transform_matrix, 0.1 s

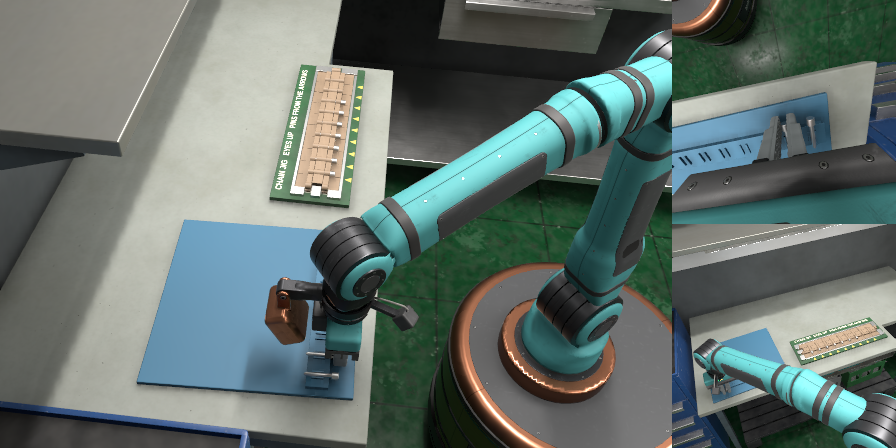R 604 276 27, 0 0 -100, 12 99 0, 9. Camera 684 813 896, -7 -68 -73, -100 6 5
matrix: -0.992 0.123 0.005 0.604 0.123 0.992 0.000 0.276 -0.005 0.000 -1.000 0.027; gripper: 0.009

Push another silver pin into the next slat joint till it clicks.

matrix: -0.992 0.123 0.007 0.604 0.123 0.992 0.000 0.276 -0.007 0.000 -1.000 0.031; gripper: 0.000
